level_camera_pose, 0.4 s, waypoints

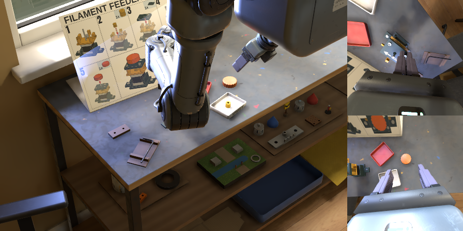R 199 1024 1423, -36 85 40, 74 0 67, 67. L -22 1057 1279, 0 100 0, -38 0 -93, 7. Base. Camera 1148, -1 66 76, 100 2 0
R550756606464585540574500567067 L494764570500600500462500407007 B500500500

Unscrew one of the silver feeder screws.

L494764570500600501537501407022
